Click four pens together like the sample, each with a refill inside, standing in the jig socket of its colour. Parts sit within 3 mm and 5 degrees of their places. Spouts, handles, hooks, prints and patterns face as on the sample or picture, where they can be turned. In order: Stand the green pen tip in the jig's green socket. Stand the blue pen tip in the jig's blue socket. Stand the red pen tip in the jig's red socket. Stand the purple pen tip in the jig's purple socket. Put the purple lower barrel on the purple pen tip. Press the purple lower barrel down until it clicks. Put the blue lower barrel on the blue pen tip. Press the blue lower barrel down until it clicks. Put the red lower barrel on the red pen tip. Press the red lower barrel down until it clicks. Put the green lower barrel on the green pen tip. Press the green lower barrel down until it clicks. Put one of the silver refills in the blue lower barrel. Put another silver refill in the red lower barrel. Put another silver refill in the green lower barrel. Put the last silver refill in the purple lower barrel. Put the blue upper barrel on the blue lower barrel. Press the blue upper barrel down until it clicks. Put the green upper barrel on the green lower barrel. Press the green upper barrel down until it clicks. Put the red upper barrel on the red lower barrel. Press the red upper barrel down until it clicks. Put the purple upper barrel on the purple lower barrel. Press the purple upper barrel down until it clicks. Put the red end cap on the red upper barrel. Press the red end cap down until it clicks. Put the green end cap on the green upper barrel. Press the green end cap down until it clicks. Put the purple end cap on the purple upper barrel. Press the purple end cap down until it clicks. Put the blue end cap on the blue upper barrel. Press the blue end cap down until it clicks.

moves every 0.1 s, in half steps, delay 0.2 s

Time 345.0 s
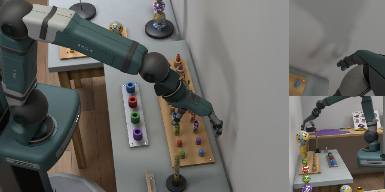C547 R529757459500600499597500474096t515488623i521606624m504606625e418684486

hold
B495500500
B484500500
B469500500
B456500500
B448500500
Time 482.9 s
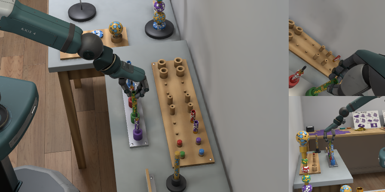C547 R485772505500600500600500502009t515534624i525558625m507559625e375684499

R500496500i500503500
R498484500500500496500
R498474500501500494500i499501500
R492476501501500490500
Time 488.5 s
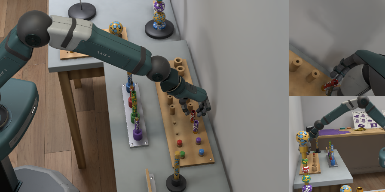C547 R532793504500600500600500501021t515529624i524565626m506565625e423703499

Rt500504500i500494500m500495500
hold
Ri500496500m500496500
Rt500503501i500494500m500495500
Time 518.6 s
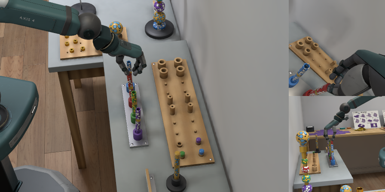C547 R482764522500600500599500517012t515533624i523560626m506560625e372684499

R500506500
R498512500
R498514500
R500514500
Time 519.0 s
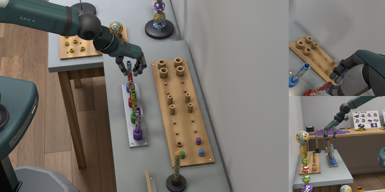C547 R482766522500600500599500517013t515533624i523561625m506561625e372684499

hold
R500504500
Rt500505500i500495500m500495500
hold
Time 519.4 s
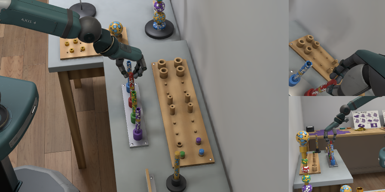C547 R482768522500600500599500517013t515533624i523561625m506561625e373684500

Rt500501500i500495500m500494500
Rt500505498i500499499m500499498
Rt501510497i499498499m500497498
Rt501515495i499496498m500496497
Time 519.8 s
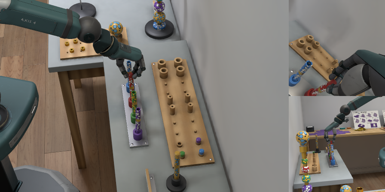C547 R482768522500600500599500517010t515533625i524557626m506557626e373684500

R500498500
R500492500i499494498m499494497
R500488500m499493497
R500484500
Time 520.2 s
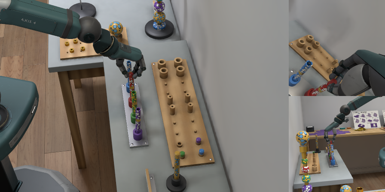C547 R482767522500600500599500517008t515536624i524558626m506559625e373684499

R500484500
R500488498
hold
R500500500
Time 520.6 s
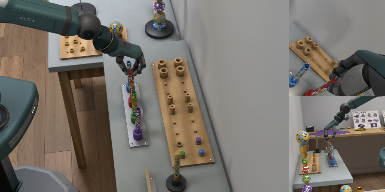C547 R482764522500600500599500517007t516536624i524558626m506558625e372684499

hold
R498502500
R498510500
R498518502
R500518502
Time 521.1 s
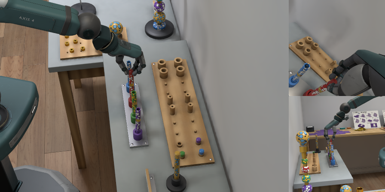C547 R482765522500600500599500517007t516536624i524558626m506558625e372684499

R500512500t500508497i499495498m500495498
Rt500503499i500498499m500498499
R500502500t500499500i500501500m500501500
Rt500497500i500504500m500504500
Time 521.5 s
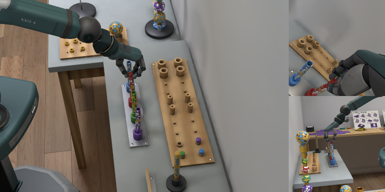C547 R482768522500600500599500517008t515535624i524558625m506558625e373684500

Rt500498500m500503500
hold
R498498500t500496500i500504500m500504500
R498482500
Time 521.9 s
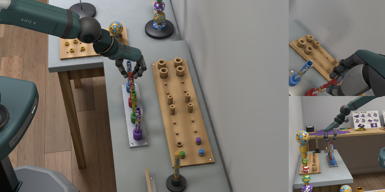C547 R482768522500600500599500517014t515533624i524561625m506562625e373684500

R502468498
R512468483500504500500
R526478465500508500500
R541494444500514500500m501500500
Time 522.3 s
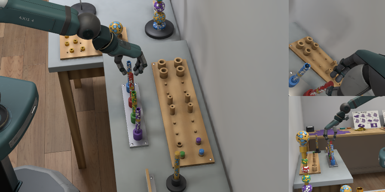C547 R483763521500600500599500516021t515529624i524565625m506565625e372684499

R550510429500518500500
R555522424500518500500
R555526422500518500500
R553530420498516498500
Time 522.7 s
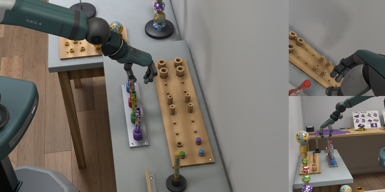C547 R493764508499600500600501504021t515529624i524565625m507565625e381684499

R553534420498516498500
R553540422500516500500
R553544424500514500500
R551546425498512498500
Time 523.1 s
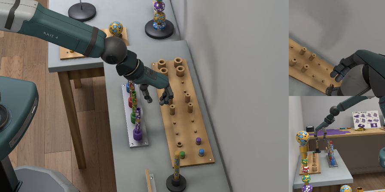C547 R505771491499600501600501491021t515529624i524565625m507565625e394687497

R549548427498512498500
R546554431500512500500
R542562436500510500500
R532568449498506498500
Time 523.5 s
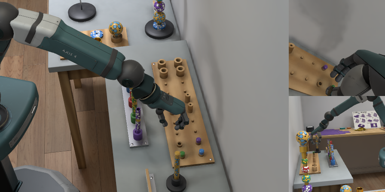C547 R516782476499600501598501482021t515529624i524565625m507565625e408694492

R522568464498504498500
R512556479
R503540492
R498524498
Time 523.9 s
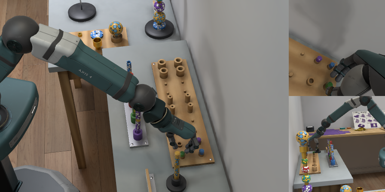C547 R522796468500600500598500478021t515529624i524565625m507565625e418700488

R500510500
hold
hold
hold
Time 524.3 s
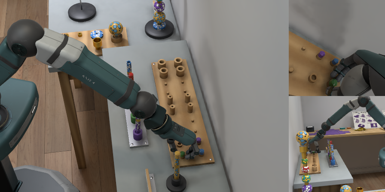C547 R522799468500600500598500478021t515529624i524565625m507565625e419701487

Rt500504500i500495500m500495500
hold
Rt500504500i500495500m500495500
Rt500504500i500495500m500495500
Ri500495500m500495500
Rt500499500i500495500m500499500
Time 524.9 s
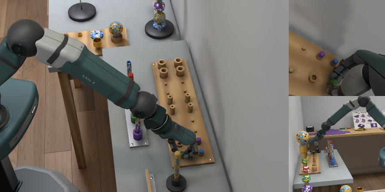C547 R522799468500600500598500478012t515533624i524560625m507560625e419701487

Rt500502500i499499500m499498499
Rt500507498i499498499m499496498
Rt501512496i499497498m499494497
Rt501509497
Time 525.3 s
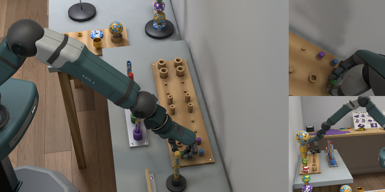C547 R522799468500600500598500478010t515533625i524557626m506559626e419701487

R498494500t501507498
R498484500
R493468505
R484450516t500507498m500495498
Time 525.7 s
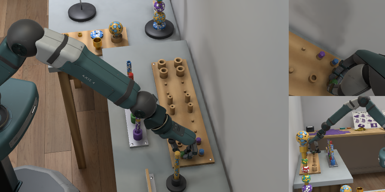C547 R522798468500600500598500478008t516535624i524557625m506559626e418701487

R471438529500496500500
R459434542500494500500
R452436551500492500500
R447440554500492500500t500509498i499496499
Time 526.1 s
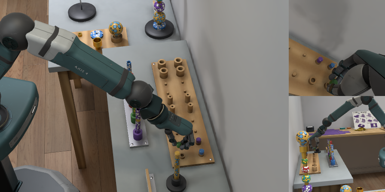C547 R517787473500600500598500480008t516535624i524557625m506558625e408694491

R445444556500490502500t500510497i499495499m500494498
R445446558500490502500i499495498
R445448560500490502500
R443450562502488502500
